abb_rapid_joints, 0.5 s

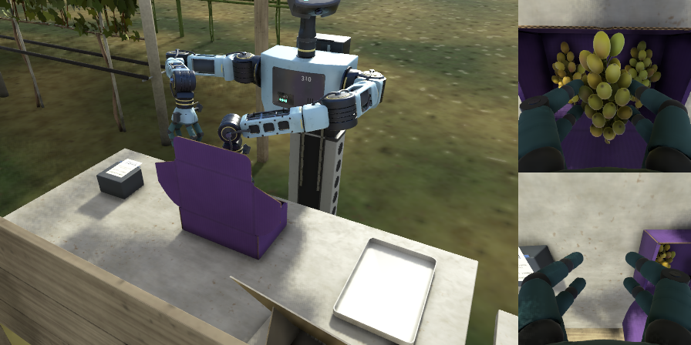R joints 85 81 -78 130 88 -90 -41, 395 -295 199, 15 0 -99, 0 100 0, 49, tips 19 -33 131, 19 33 131, -19 33 131, -19 -33 131. L joints 97 5 -103 73 101 -80 -23, 488 -36 138, -1 0 -100, 0 100 0, 48, tips 19 32 131, 19 -32 131, -19 -36 131, -19 33 131. Torso joints 696. Base. Camera 1341 543 856, -73 -42 -53, -49 87 -1
T_ROB_R: MoveAbsJ [85.4,81.4,-78.3,130.1,87.6,-90.2,-41.5], vmax, fine, tool0;
T_ROB_R: g_MoveTo 49.2;
T_ROB_R: Set_thumb [18.8,-32.8,131.0];
T_ROB_R: Set_index [18.6,32.5,131.0];
T_ROB_R: Set_middle [-18.6,32.9,131.2];
T_ROB_R: Set_ring [-18.6,-33.2,131.1];
T_ROB_L: MoveAbsJ [96.6,4.8,-103.4,73.3,100.7,-79.6,-23.4], vmax, fine, tool0;
T_ROB_L: g_MoveTo 47.6;
T_ROB_L: Set_thumb [18.8,31.8,130.9];
T_ROB_L: Set_index [18.6,-31.9,131.0];
T_ROB_L: Set_middle [-18.6,-35.9,131.2];
T_ROB_L: Set_ring [-18.6,33.5,131.1];
Set_torso [696.3];
Set_base [0.0,0.0,0.0];

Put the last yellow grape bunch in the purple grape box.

T_ROB_R: MoveAbsJ [85.6,81.4,-78.2,130.1,87.8,-90.4,-41.4], vmax, fine, tool0;
T_ROB_R: g_MoveTo 49.9;
T_ROB_R: Set_thumb [18.8,-33.3,130.6];
T_ROB_R: Set_index [18.6,32.6,130.3];
T_ROB_R: Set_middle [-18.6,33.0,130.5];
T_ROB_R: Set_ring [-18.6,-33.1,131.2];
T_ROB_L: MoveAbsJ [88.7,1.3,-109.1,66.7,97.2,-72.0,-26.3], vmax, fine, tool0;
T_ROB_L: g_MoveTo 33.0;
T_ROB_L: Set_thumb [18.9,24.4,129.8];
T_ROB_L: Set_index [18.6,-17.3,128.0];
T_ROB_L: Set_middle [-18.6,-20.4,128.9];
T_ROB_L: Set_ring [-18.6,16.9,128.1];
Set_torso [695.1];
